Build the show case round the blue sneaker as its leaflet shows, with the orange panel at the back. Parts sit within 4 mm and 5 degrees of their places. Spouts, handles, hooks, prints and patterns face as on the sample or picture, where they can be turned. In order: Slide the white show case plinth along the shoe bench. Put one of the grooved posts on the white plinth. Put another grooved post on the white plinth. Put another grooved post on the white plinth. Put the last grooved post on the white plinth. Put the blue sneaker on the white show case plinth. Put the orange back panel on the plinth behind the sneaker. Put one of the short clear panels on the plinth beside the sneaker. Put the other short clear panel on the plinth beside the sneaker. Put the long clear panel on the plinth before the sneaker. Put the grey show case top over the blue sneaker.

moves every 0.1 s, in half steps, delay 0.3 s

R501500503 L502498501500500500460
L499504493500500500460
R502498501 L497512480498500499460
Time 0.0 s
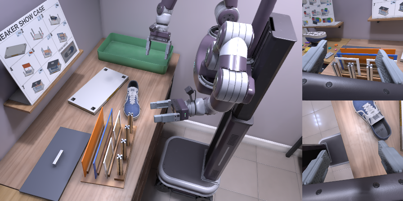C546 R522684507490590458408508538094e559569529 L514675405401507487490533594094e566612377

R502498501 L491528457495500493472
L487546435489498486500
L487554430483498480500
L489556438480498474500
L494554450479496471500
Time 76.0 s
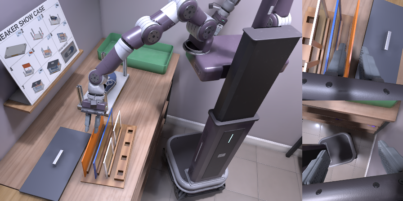C546 R602684572459590488488508599094e640570551 L452710404489583445401497515028e507619460

hold
hold
L501496503
hold
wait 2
L502512501
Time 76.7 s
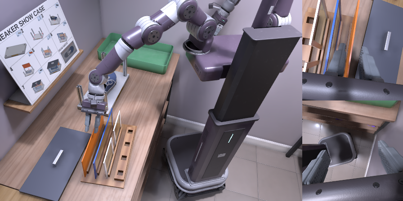C546 R602684573459590488488508599094e640570551 L452710404489582444401497515028e507619460

L502528501
L502542501
L501550503
L501544503
L502532501
L502516501
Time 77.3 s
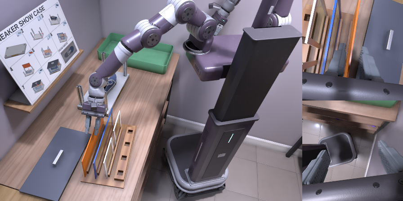C546 R602684573459590488488508599094e640570551 L452716404489582444401497515028e506624460

hold
hold
L502498501502500501472
hold
L503498499
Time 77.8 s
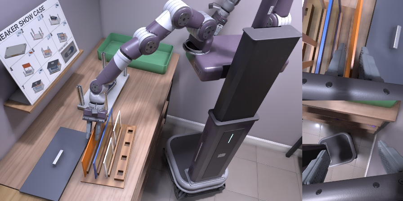C546 R602684573459590488488508599094e640570551 L452724404489582444401497515028e506631460

hold
hold
hold
L502482501
L504464502
L501442507
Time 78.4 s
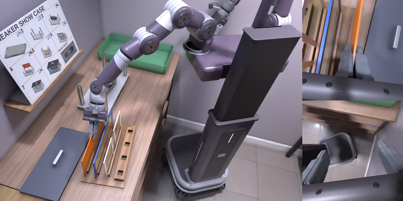C546 R602684573459590488488508599094e640570551 L452724404489582444401496515008e506631460

L496426516
L483418538
L472424560498502499500
L463436576
L461444584501502498500
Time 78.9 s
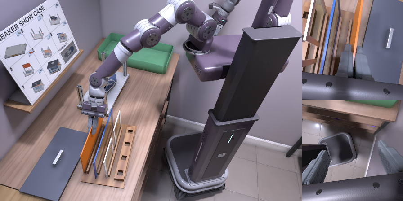C546 R602684572459590488488508599094e640570551 L451713406488582445401496515008e506621461

L465450590501504498500e490476549
L469454594
L479460597500504500500
L484462600501504498500
L491470601501504498500
